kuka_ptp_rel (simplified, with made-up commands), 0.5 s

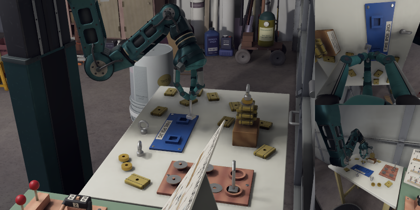R joints -30 0 129 -30 -99 -143, 373 105 127, 0 -1 -100, -94 34 0, 2, tips 0 -7 152, 8 5 152, -9 5 152. Torso joints 729. Base. Camera 904 -974 647, -47 78 -42, 87 50 -5

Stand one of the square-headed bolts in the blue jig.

PTP_REL {A1 -8.42, A2 -6.45, A3 2.24, A4 5.09, A5 6.94, A6 -4.46}
GRIP(2.5)
